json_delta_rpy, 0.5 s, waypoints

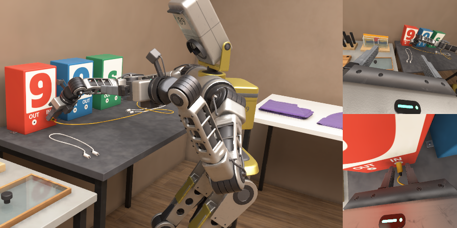R 634 -309 56, 50 -41 -77, -64 -77 -1, 30. L 403 366 353, 58 -80 -16, -81 -59 -2, 110. Base. Camera 503 1348 580, -22 -93 -28, -97 21 9

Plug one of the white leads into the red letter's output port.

{"right": {"position": {"x": -16.0, "y": 15.5, "z": 20.2}, "rotation": {"roll": -0.4, "pitch": 0.5, "yaw": 0.2}}, "left": {"position": {"x": 0.6, "y": -0.6, "z": -0.1}}, "base": {"forward": 0.0, "left": 0.2, "turn_left": 0.0}}
